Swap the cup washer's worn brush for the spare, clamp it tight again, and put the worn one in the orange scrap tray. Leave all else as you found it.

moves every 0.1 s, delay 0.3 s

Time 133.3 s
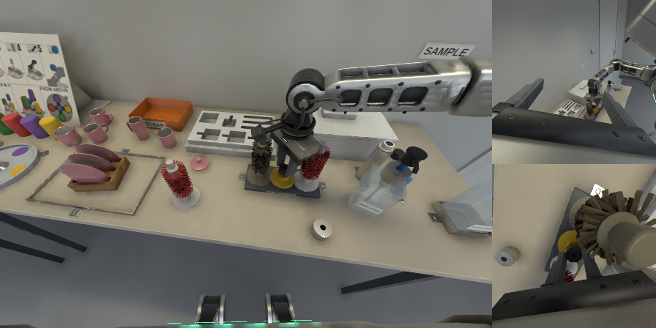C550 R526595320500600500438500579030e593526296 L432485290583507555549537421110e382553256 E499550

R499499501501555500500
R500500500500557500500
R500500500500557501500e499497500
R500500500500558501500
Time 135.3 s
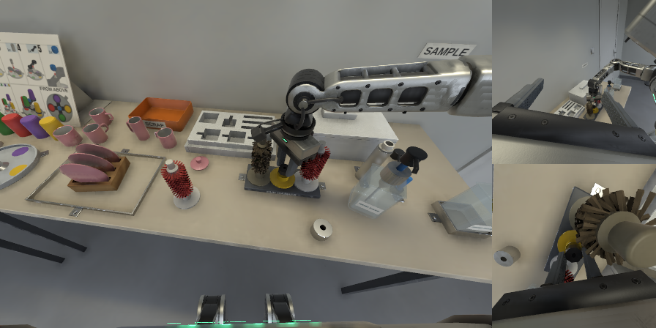C550 R527595320500600500438500579031e593526296 L432485290583507555549537421110e382553256 E499550

R501500500500555500500
R500500500500557500500
R500500500500557500500e500499500
R500500500500558500500
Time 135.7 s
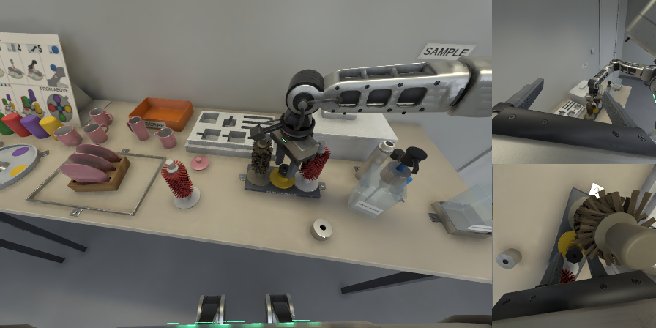C550 R526595320500600500473500596042e593526296 L432485290583507555549537421110e382554256 E499550

R500500500500558500500
R500500500500555500500e499497500
R500500500500543500500
R500500500500526500481
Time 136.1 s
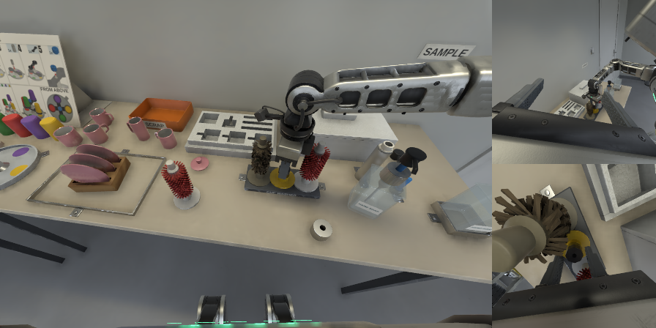C550 R526596320500600500554500584042e593526296 L432486290583507555549537421110e382554256 E499550

R500500500500492500500
R500500500500461500500
R500500500500446500500
R500500500500443500500
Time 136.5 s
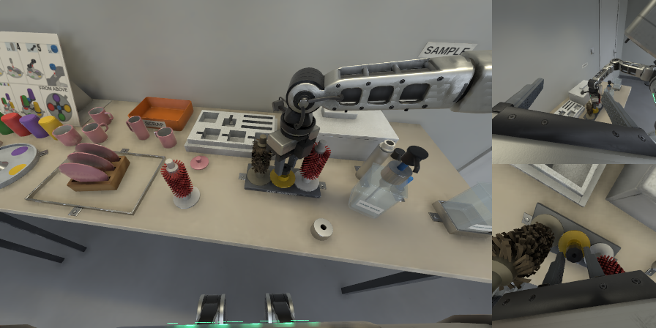C550 R526595320500600500578500562031e593524296 L432485290583507555549537421110e382553256 E499550

R500500500500442500500e500498500
R500500500500442500500
R500500500500443500500
R500500499500445500500
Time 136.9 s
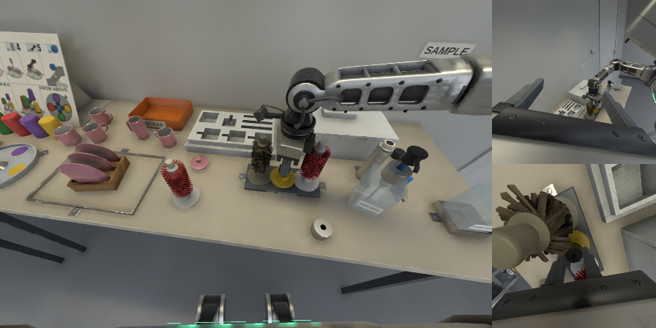C550 R526595320500600500509500600031e593525296 L432485290583507555549537421110e382553256 E499550

R500500499500456500500
R500500499500470500500
R500500499500484500500
hold
